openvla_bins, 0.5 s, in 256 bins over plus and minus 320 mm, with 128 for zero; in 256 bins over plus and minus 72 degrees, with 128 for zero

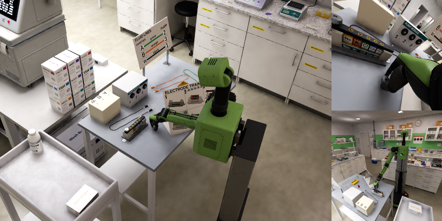R -77 112 2356, -3 73 68, -53 -59 61, 11, tips 16 28 125, 15 64 126, 7 45 65, -10 42 58. Base. Camera 2586, 3 -73 -68

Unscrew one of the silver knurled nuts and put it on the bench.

128 127 127 128 128 128 42 128 123 129 128 133 129 128 128 128 128 128 128 128 128 128
